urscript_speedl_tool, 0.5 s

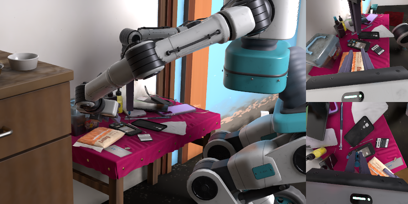R -72 625 1777, 0 100 0, 12 0 -99, 13. L -127 626 1650, 25 57 78, 95 0 -30, 30. Base. Camera 706, 1 32 95, 100 -2 0

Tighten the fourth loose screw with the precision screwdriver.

speedl(in_tool([-0.001, -0.004, -0.001, 0.00, 0.01, -2.25]), a=5) # right
rq_move(255) # right
speedl(in_tool([0.000, 0.000, 0.000, 0.00, 0.00, 0.00]), a=5) # left
rq_move(196) # left
set_base([0.000, 0.000, 0.000])
